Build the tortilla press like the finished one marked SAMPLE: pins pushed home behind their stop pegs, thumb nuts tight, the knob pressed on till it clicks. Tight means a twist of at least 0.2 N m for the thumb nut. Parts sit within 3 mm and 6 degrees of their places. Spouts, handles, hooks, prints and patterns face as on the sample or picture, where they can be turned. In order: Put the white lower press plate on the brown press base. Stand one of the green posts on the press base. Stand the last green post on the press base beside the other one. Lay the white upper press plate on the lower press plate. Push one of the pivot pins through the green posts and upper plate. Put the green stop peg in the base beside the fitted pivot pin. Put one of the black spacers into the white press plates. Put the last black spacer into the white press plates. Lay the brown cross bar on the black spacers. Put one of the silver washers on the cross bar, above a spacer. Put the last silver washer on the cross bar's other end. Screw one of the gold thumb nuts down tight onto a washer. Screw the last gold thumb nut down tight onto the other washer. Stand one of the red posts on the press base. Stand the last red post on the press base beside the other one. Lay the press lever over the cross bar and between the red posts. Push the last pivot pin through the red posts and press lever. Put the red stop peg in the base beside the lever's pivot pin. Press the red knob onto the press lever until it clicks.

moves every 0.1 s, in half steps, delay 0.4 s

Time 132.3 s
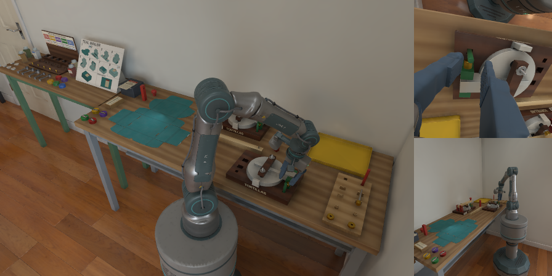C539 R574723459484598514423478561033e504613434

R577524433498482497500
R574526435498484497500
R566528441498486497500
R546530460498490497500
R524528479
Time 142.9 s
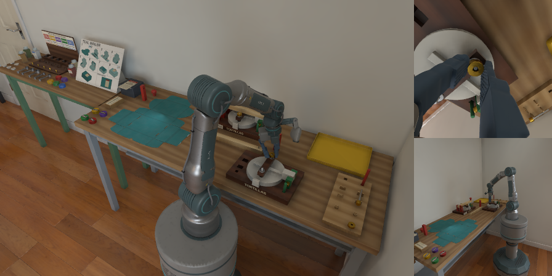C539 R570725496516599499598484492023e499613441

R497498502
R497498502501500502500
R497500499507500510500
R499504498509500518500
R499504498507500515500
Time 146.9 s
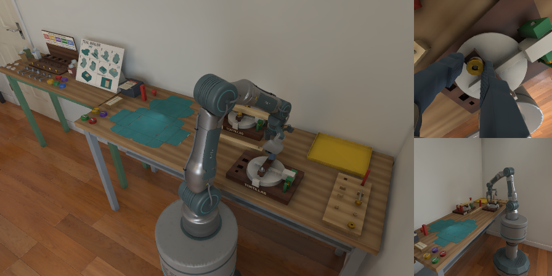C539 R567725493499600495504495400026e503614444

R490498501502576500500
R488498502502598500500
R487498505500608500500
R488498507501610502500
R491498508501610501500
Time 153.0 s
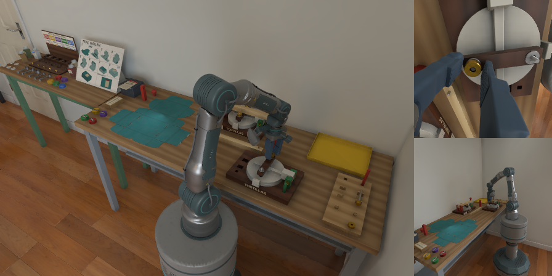C539 R564726494495600497423495436033e503614443

R510496503500408498500
R506496506500434500467
R501498504500464500500
hold
hold
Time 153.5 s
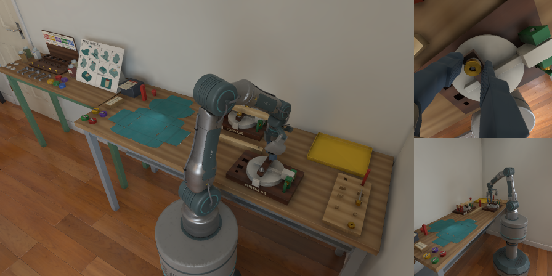C539 R568726493501600495526495404033e503614444

R496498498500506500500
R494498498500526500500
R493498497500550500500
R488498498500582500500
R486498499500606500500
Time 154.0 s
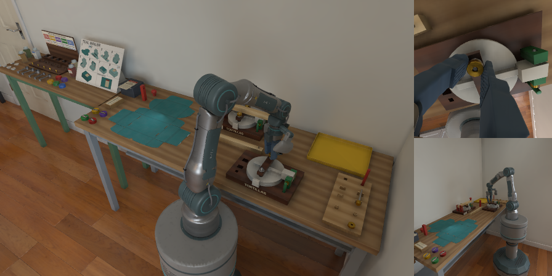C539 R568726493502600495540495408025e503614444

R486500502502614500500
R487500505502616500500
R487498506501618502500
R490498507501618502500
R492498509502616501500
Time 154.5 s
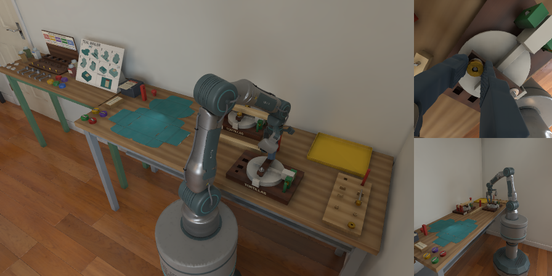C539 R566726493498600495463495407025e503614444

R494498511502616501500
R497498512502618501500
R501498512502618500500
R504498511502618500500
R506498508502616499500
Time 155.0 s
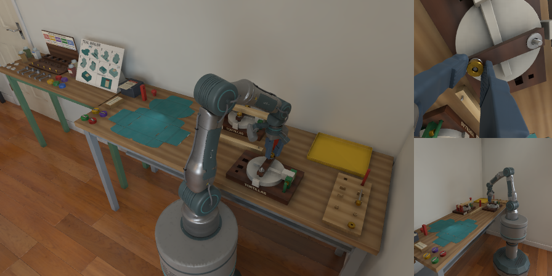C539 R564726496494600499401494492025e503614444

R507498507503616500500
R509498505503618500500
R510498503502618501500
R511498499502618501500
R512498497502618498500
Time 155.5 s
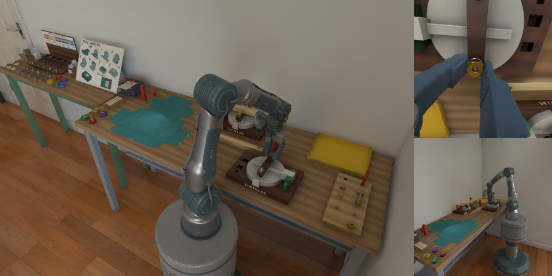C539 R565726499496600504439494579025e503614444

R511498494502616498500
R510498494502616499500
R508498490502618499500
R505498489501618499500
R503498488501616498500
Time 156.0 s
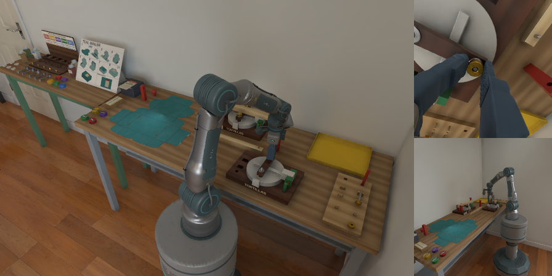C539 R568726499502600505544495590025e503614444

R500498487501616498500
R497498488500614500500
R495498491500594500500
R495498493500566500500
R495498496500536500500
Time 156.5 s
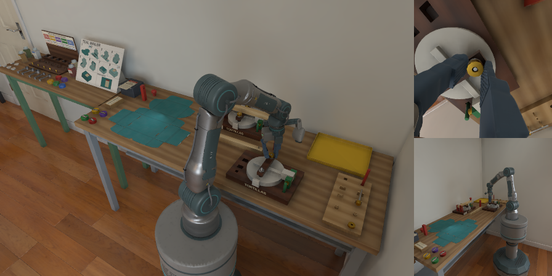C539 R570726496505600500599495490025e503614444

hold
hold
hold
R499498498500500500510
R499498498500500500508
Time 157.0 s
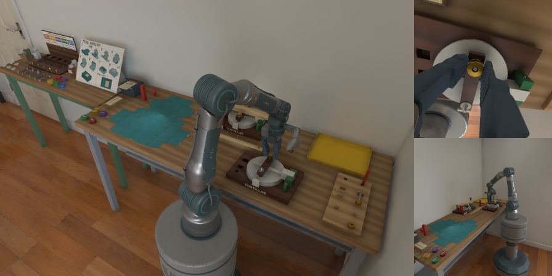C539 R569726494504600497581495441025e503614444

hold
R497498500
R500498500500486500500
R504498502500462500500
R506498505500434500500
R503498510499406498500
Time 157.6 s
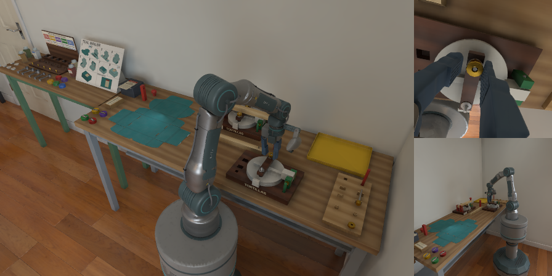C539 R570726494504600497581495441033e503614444

R499498513499388498500
R497498515500384500500
R494498514500384500500
R491498512500382500500
R486498511501382498500
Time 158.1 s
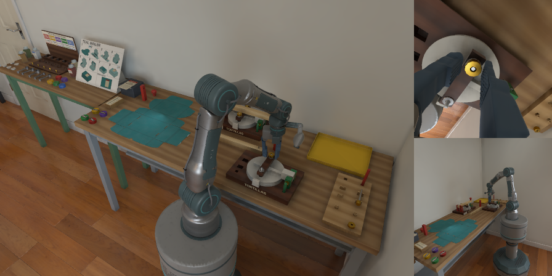C539 R571726496505600499599495485033e504614444

R485498508501384498500
R484498505500384500500
R483498501500382500500
R483498498500382500500
R482496492500382500500
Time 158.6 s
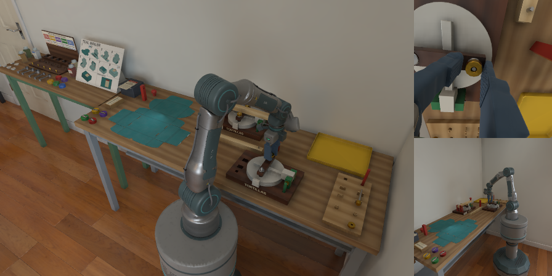C539 R569726500503600504558495581033e504614444

R484498490500384500500
R487498489500384500500
R490498487499382502500
R492498483497382500500
R496498482499384498500
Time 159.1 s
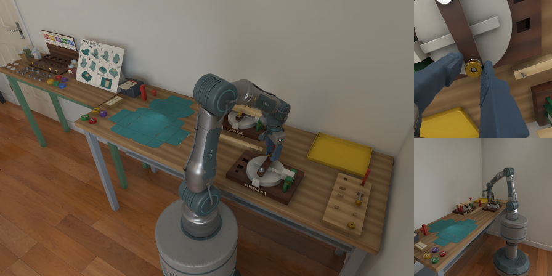C539 R564726500497600505443494582033e503614444

R500496482500384500500
R504498484500382500500
R507498487498382500500
R509498486498384499500
R511498489498384499500
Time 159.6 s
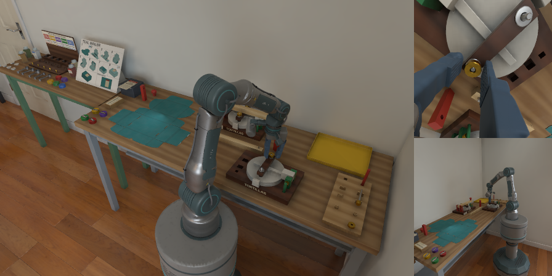C539 R563726496495600500400495497033e503614444

R514498491499382498500
R514498497499382498500
R513498501500396500500
R506498504500420500500
R503496505500450498467
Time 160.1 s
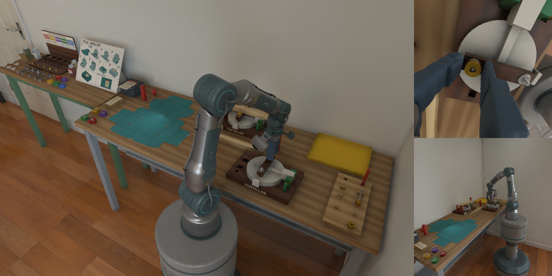C539 R565726493497600496458495410033e503614444

R499496502499478498500
hold
hold
R498498499
hold
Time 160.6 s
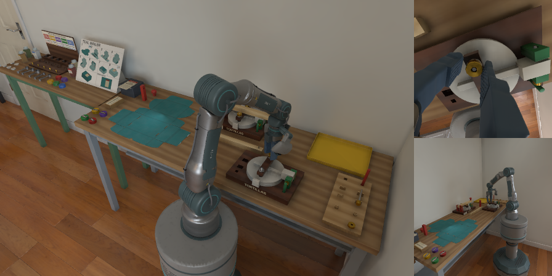C539 R568726493502600496539495408033e503614444

R496498498502514501500
R494498498502538501500
R490498498502568501500
R488498499502594501500
R486498500502610500500
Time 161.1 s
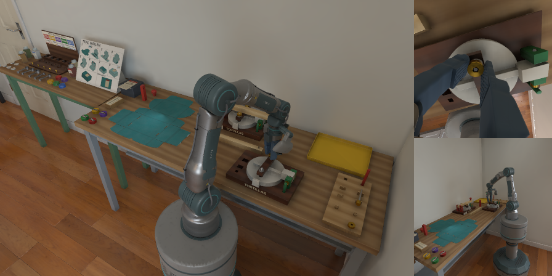C539 R568726493502600495541494409023e503614444

R486498503500616502500
R487498506501618502500
R488498507501618502500
R490498509501616501500
R493498510502616501500
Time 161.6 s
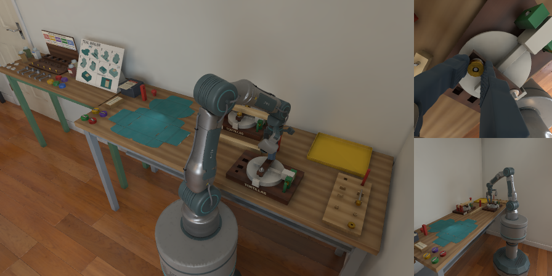C539 R566726493498600495463495407023e503614444

R495498511502618501500
R498498512502618500500
R501498512502618500500
R505498511502616499500
R508498510503616501500
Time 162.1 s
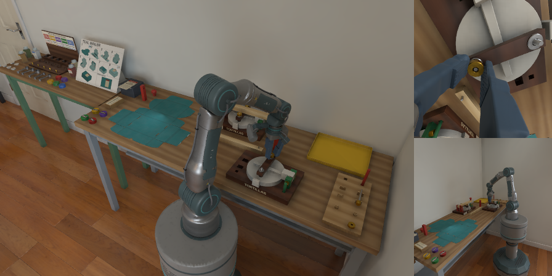C539 R564726496494600499401494492023e504614444

R509498508503618500500
R509498504503618500500
R510498502503616499500
R510498500502616498500
R510498498502618498500
